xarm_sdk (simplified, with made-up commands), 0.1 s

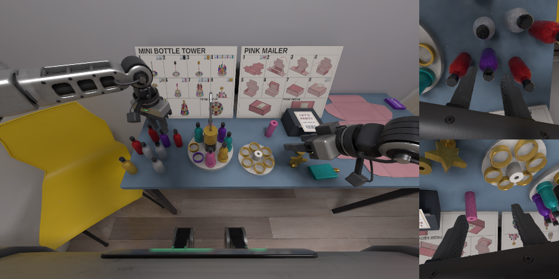R 365 -267 144, 55 28 -79, -45 89 0, 61. L 459 181 105, 0 0 -100, 39 92 0, 35. Base. Head 0 53. Camera 115 0 489, 61 0 -80, 0 -100 0
right.set_servo_cartesian([365.3, -267.2, 144.4, -179.9, 38.0, -153.0])
right.set_gripper_position(470)
left.set_servo_cartesian([459.0, 181.0, 104.7, 179.9, -0.2, 157.1])
left.set_gripper_position(267)
base.move(0.0, 0.0, 0.0)
head.move(-0.1, 52.7)

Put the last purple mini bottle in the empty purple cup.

right.set_servo_cartesian([365.2, -267.3, 144.2, -179.9, 38.0, -153.0])
left.set_servo_cartesian([459.0, 180.0, 93.7, 180.0, -0.1, 157.2])
